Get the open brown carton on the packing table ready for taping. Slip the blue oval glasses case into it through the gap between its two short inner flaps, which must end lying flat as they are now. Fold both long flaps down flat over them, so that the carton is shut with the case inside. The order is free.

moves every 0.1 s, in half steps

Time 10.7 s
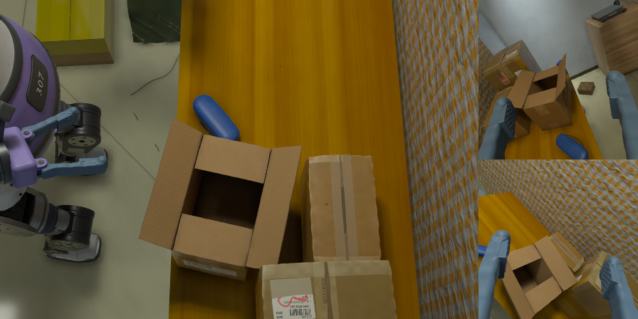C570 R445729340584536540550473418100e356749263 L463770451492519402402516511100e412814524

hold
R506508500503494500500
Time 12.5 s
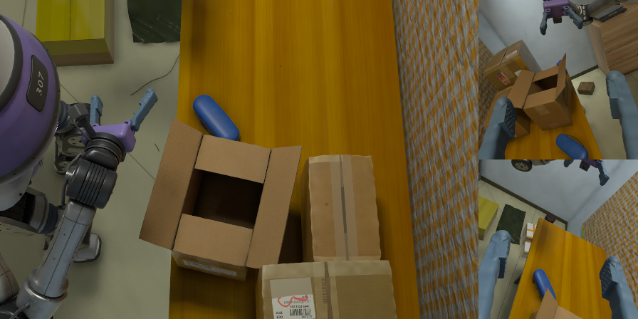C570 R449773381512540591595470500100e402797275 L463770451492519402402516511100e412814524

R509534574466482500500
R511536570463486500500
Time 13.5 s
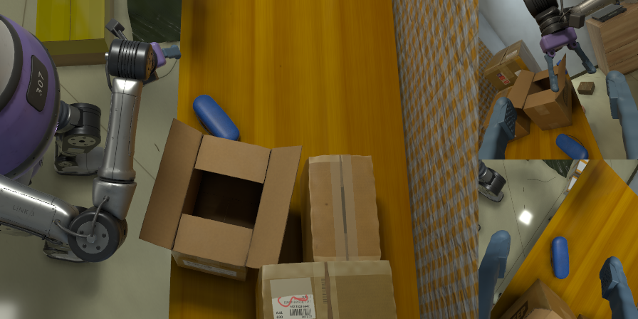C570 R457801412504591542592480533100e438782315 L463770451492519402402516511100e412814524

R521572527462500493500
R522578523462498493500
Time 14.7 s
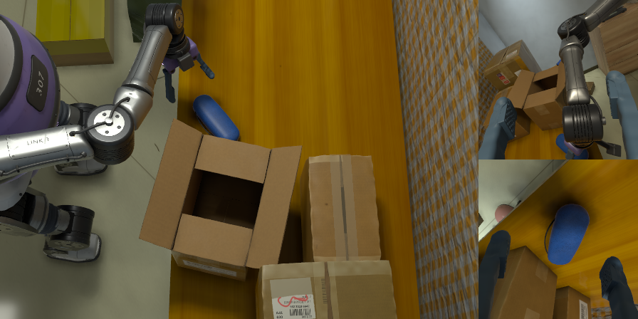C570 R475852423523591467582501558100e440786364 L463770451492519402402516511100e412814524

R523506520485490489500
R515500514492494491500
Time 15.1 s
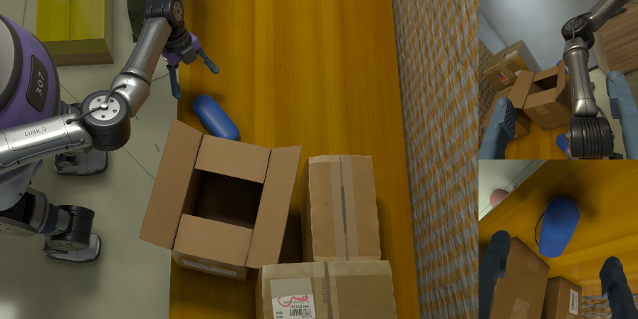C570 R478853425529588463579500561100e438786371 L463770451492519402402516511100e412814524

hold
R502504499500498500488
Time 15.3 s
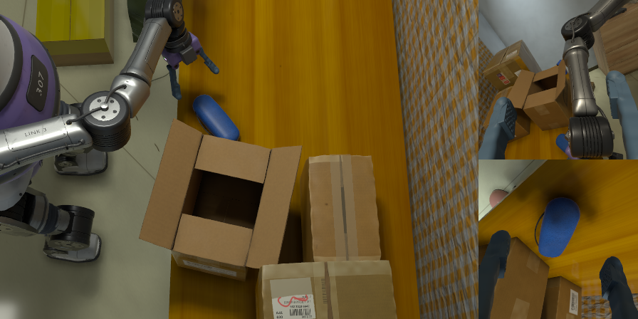C570 R478853425529588463579500561100e438785371 L463770451492519402402516511100e412814524

R506522492
R512544484500500500500
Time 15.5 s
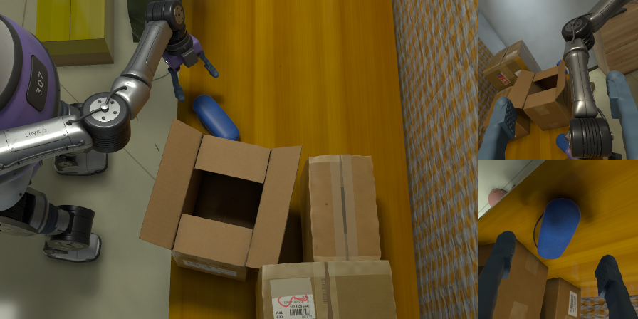C570 R479856424529588463579500562088e438786371 L463770451492519402402516511100e412814524

R516558478
R517564477
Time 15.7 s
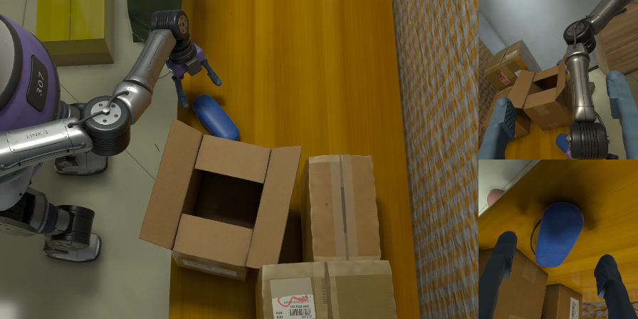C570 R481863421529588463579500561088e437790370 L463770451492519402402516511100e412814524

R517566477
R514562483
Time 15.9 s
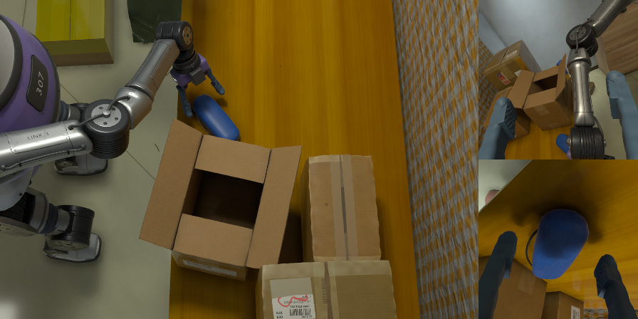C570 R483870419529588462579500561088e436793370 L463770451492519402402516511100e412814524

R508550491
R503536497
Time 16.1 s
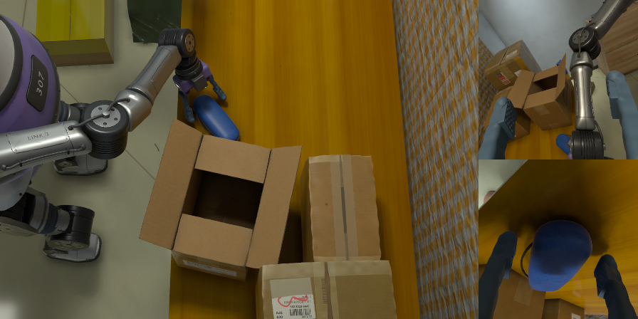C570 R483875418529588463579500561088e435797371 L463770451492519402402516511100e412814524

R500520500
hold
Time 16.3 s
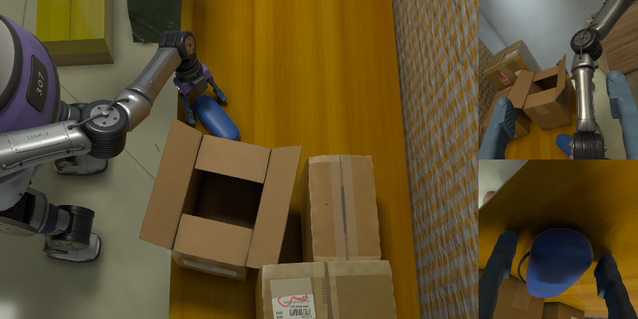C570 R483877418529588463579500561088e434798372 L463770451492519402402516511100e412814524

hold
R500500500500500500460
R500500500500500500460
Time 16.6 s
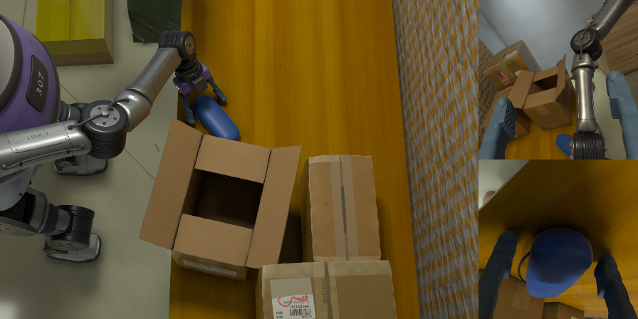C570 R483877418529588463579500561088e434798372 L463770451492519402402516511100e412814524

R500500500500500500460
R500498500500500500460
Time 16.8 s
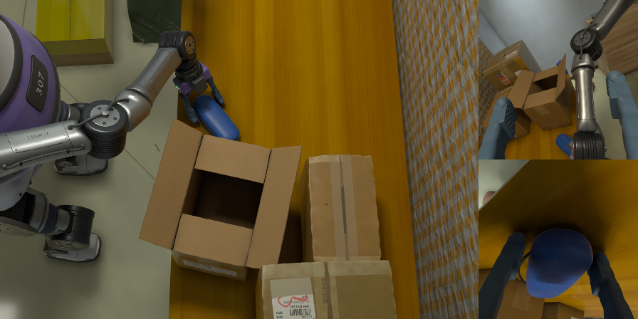C570 R483877418529588463579500561060e434798372 L463770451492519402402516511100e412814524

R500498500500500500460
R500500500500500500490
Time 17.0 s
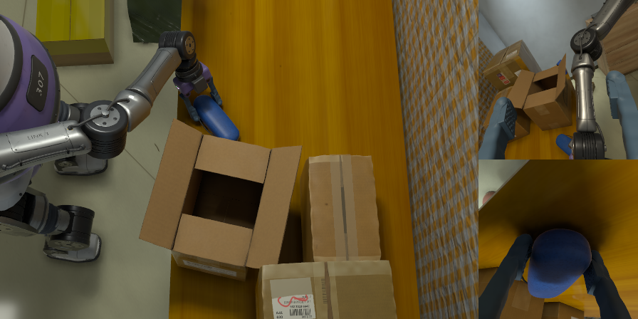C570 R483877418529588463579500561057e434798372 L463770451492519402402516511100e412814524

R500500500500500500490
R500500500500500500490
R500500500500500500490
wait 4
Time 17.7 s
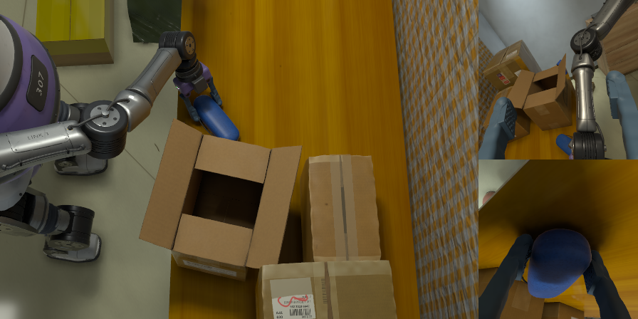C570 R483877418529588463579500561057e434798372 L463770451492519402402516511100e412814524

R501484502503508497500
R501468502507516496500
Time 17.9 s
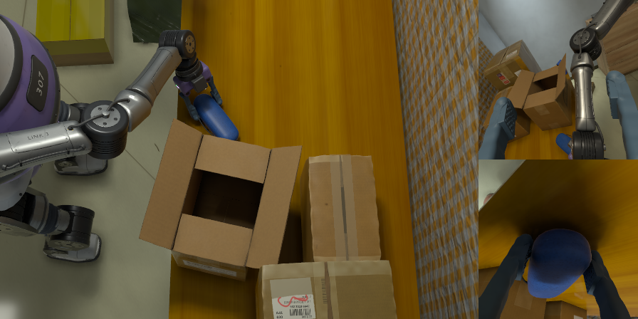C570 R483874418528589463581498558057e434797372 L463770451492519402402516511100e412814524

R504450502510524494500
R505438503513530491500
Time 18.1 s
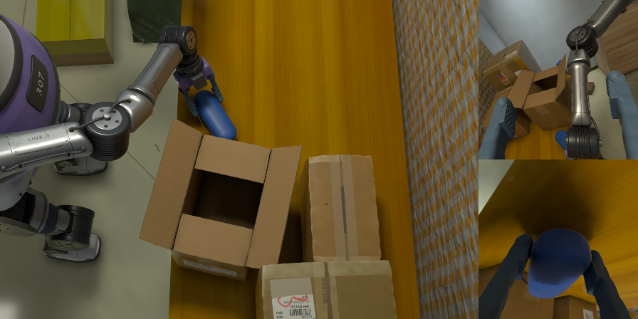C570 R484869418527589465587493549057e436795370 L463770451492519402402516511100e412814524

R507428505515532490500
R507426505515534490500
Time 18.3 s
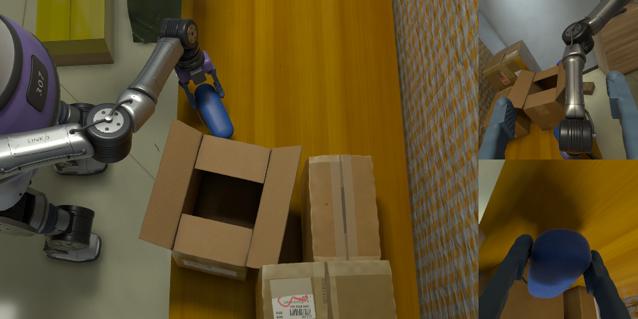C570 R484860419526590467592487537057e438791367 L463770451492519402402516511100e412814524

R510426505513534491500e509476487
R514426504513534491500e508474488
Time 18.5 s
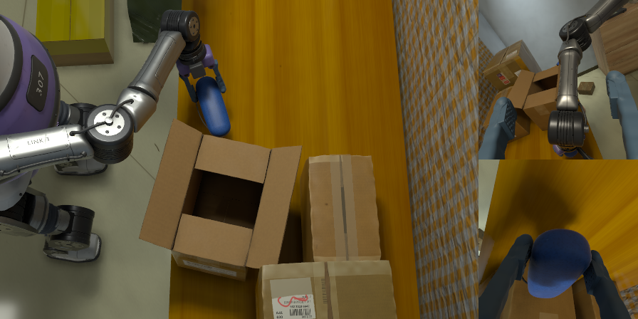C570 R486852419525591468595482524057e439788365 L463770451492519402402516511100e412814524

R515426503515534490500
R515424503515532490500
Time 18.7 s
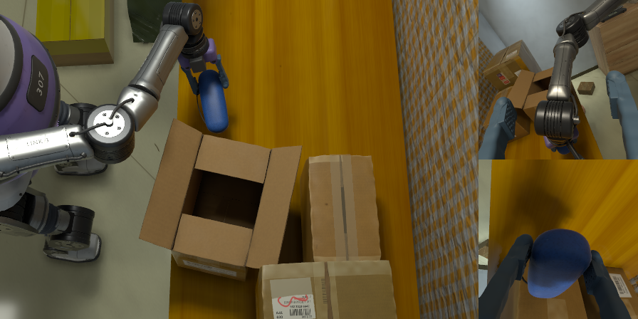C570 R487844420525592471597477510057e440784364 L463770451492519402402516511100e412815524

R518424500515532490500
R523426496515534490500
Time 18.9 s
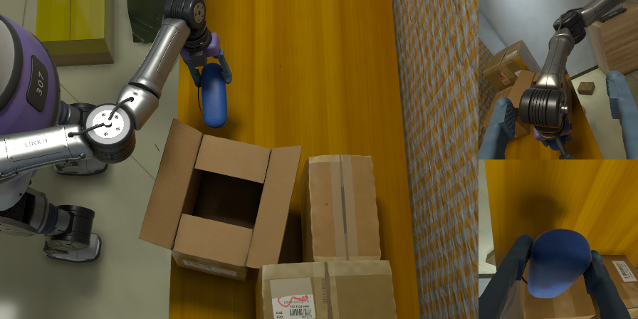C570 R490835420525593473596473497057e441780362 L463770451492519402402516511100e412815524

R525430492513534491500
R525432489513534491500
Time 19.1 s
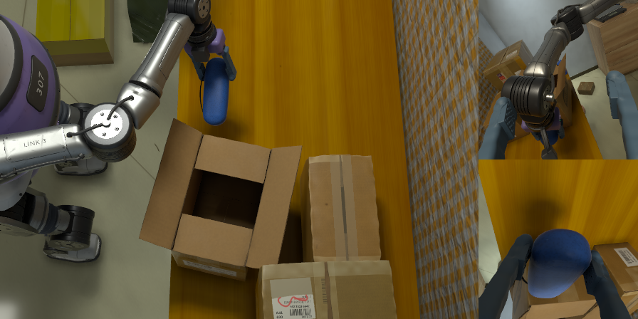C570 R492828419525594475594470482057e442776361 L463770451492519402402516511100e412815524

R524436482515534490500
R525440473515534490500
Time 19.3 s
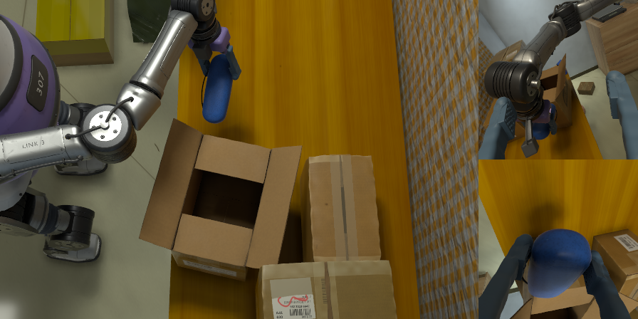C570 R495821416525594477589468468057e442773359 L463770451492519402402516511100e412815524

R524446466515532490500
R524452461515532490500
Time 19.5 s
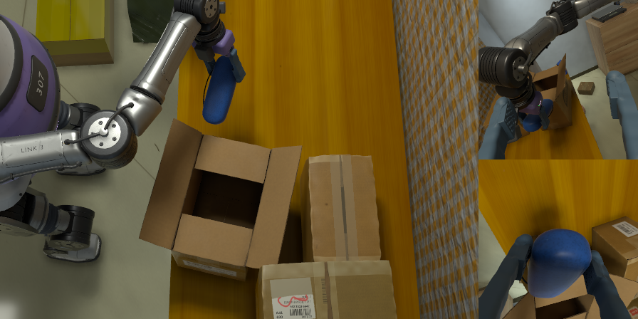C570 R498815412526594480583467456057e443770355 L463770451492519402402516511100e412815524

R520460456515534490500
R518464450513534491500
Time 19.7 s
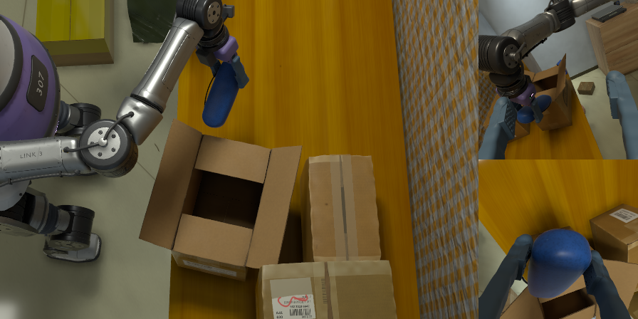C570 R500811407527594482575467443057e444769350 L463770451492519402402516511100e412815524

R515468444513534491500
R511474440515534490500
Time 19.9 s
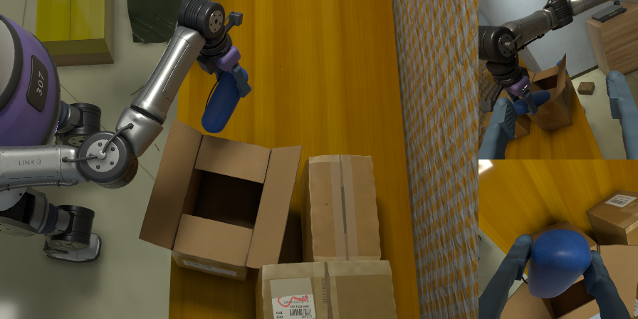C570 R501807401529594483566468432057e444768344 L463770451492519402402516511100e412815524

R510478436515532490500
R509480434516532491500e495510433
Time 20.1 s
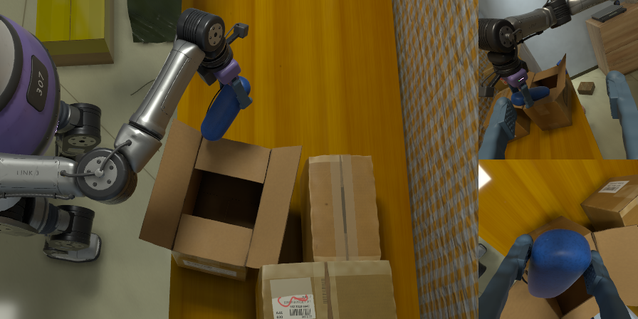C570 R503805393531594486555470422057e444768337 L463770451492519402402516511100e412815524

R506484434515534493500
R504486431513534491500
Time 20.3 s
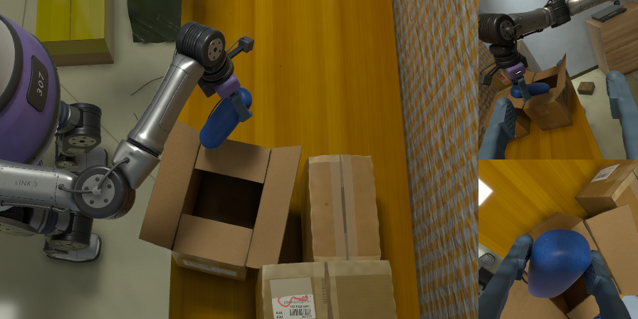C570 R503803386532594487544473414057e443769330 L463770451492519402402516511100e412815524

R502486429515534490500
R500488426515534490500
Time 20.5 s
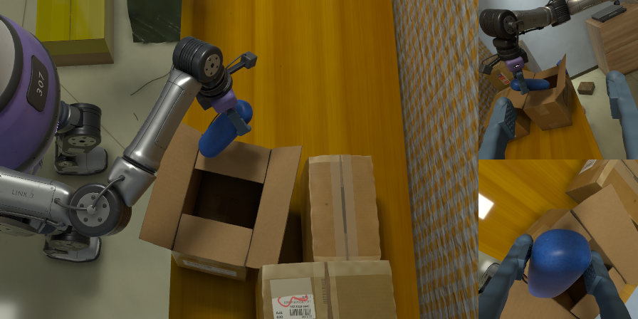C570 R503802378534593488531477408057e441770322 L463770451492519402402516511100e412815524

R500492426513534491500
R500492426513534491500
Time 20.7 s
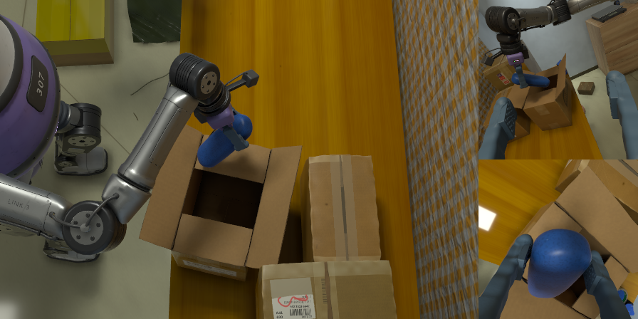C570 R503801370536593489518481403057e439771315 L463770451492519402402516511100e412815524

R497492426515532493500
R495494425516532491500
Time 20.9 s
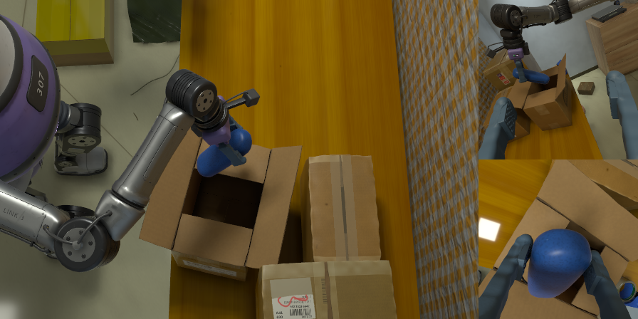C570 R503800361538592490505487401057e436772308 L463770451492519402402516511100e412815524

R495496425515534490500
R495494427513532491500
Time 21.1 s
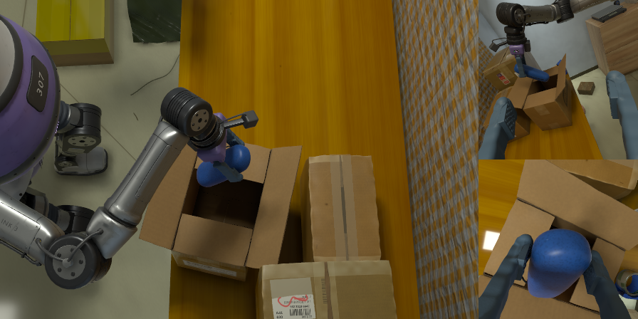C570 R502800353541591490492493401057e433774301 L463770451492519402402516511100e412815524

R494496441510526494500
R496498456509520495500
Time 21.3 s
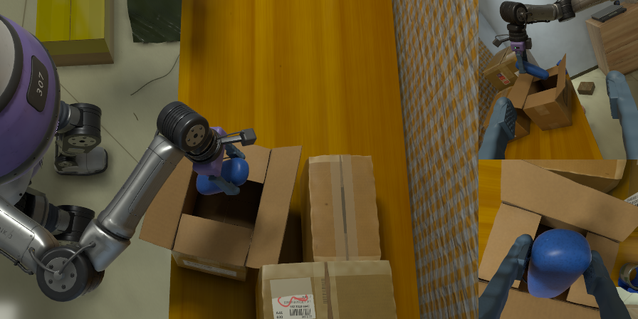C570 R502799347542590490482497402057e429775296 L463770451492519402402516511100e412815524

R498498470505514496500
R497498481503508497500
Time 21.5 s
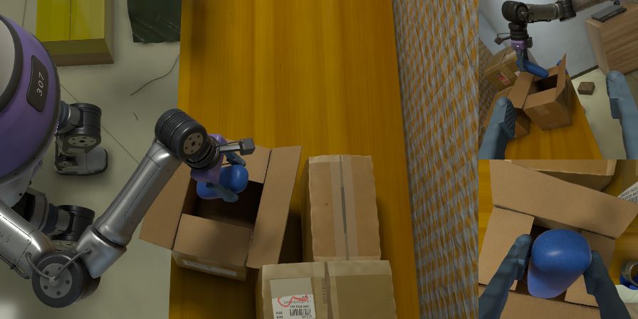C570 R501799344543590490478499402057e428775293 L463770451492519402402516511100e412815524

hold
hold
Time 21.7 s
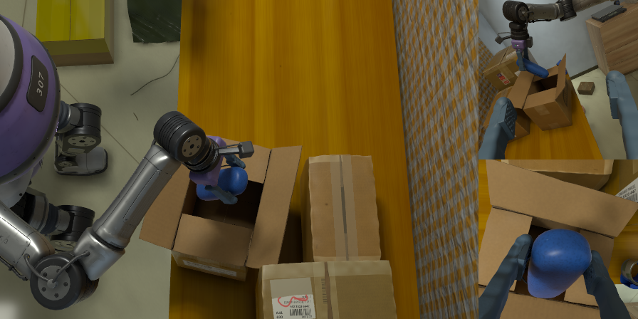C570 R501799344543590490477500403057e427776293 L463770451492519402402516511100e412815524

R500500500
hold
R502504499
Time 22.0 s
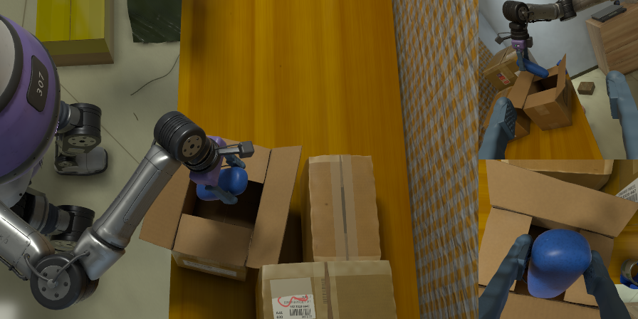C570 R501799343543590490477500403057e427776293 L463770451492519402402516511100e412815524

R503526500501500502500
R504550499
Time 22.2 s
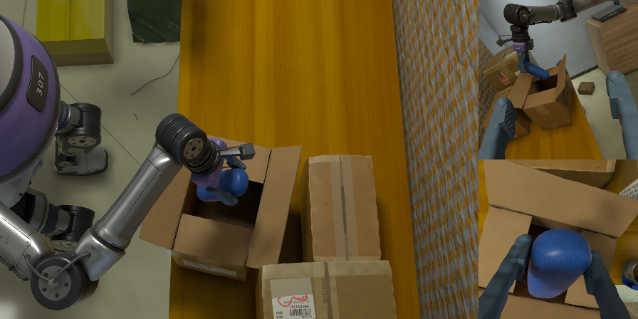C570 R502803343542590490477500403057e427777292 L463770451492519402402516511100e412815524

R504566499500500503500
R500574500
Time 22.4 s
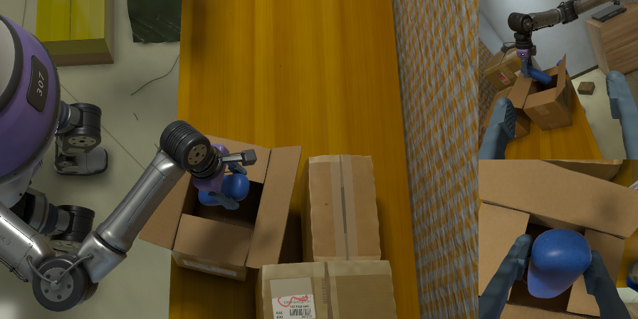C570 R502811343541591490477500403057e426780292 L463770451492519402402516511100e412815524

R500574500
R502574499
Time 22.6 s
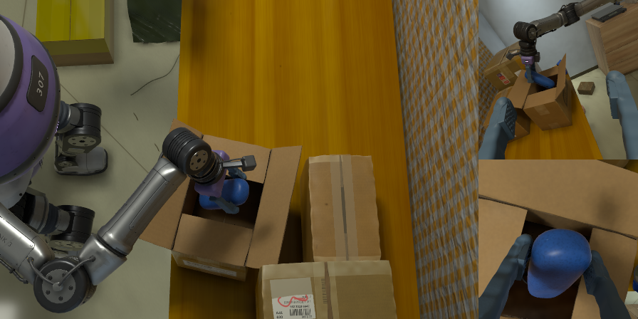C570 R502819343541591490477500403057e425783292 L463770451492519402402516511100e412815524

R503574500
R504572499
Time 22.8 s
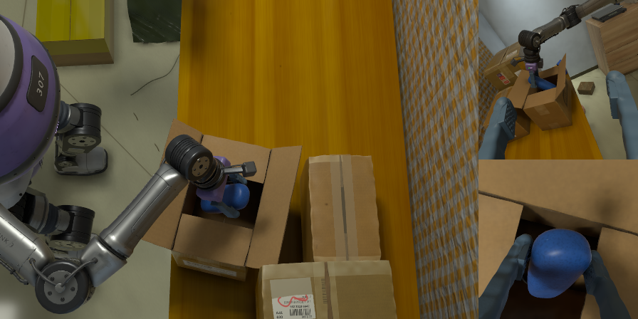C570 R503828343541591490477500403057e425787292 L463770451492519402402516511100e412815524

R507572499
R509570498
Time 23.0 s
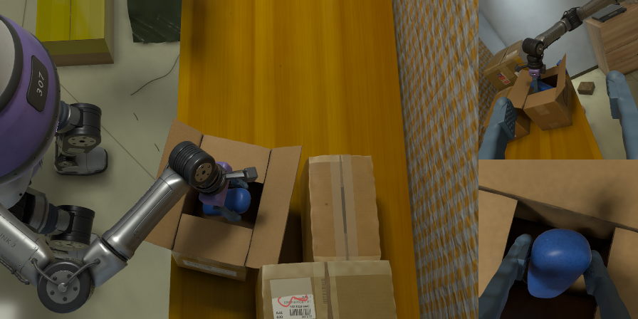C570 R503836343541591490477500403057e424790292 L463770451492519402402516511100e412815524

R509568498
R509564498
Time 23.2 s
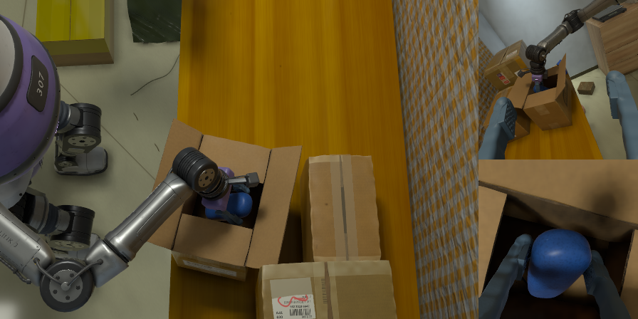C570 R505843343541591490477500403057e424793293 L463770451492519402402516511100e412815524

R509556498
R509548498
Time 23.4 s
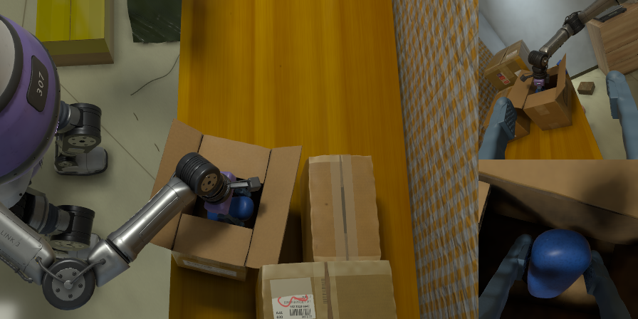C570 R506849342541591490477500403057e423796294 L463770451492519402402516511100e412815524

R509538498
R509532498502500499510
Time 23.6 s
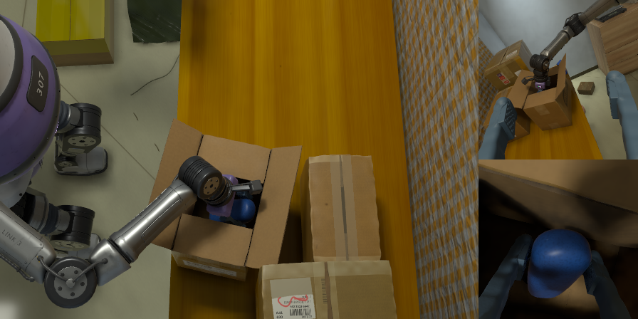C570 R507853342541591490477500403057e423798295 L463770451492519402402516511100e412815524

R506518498
hold
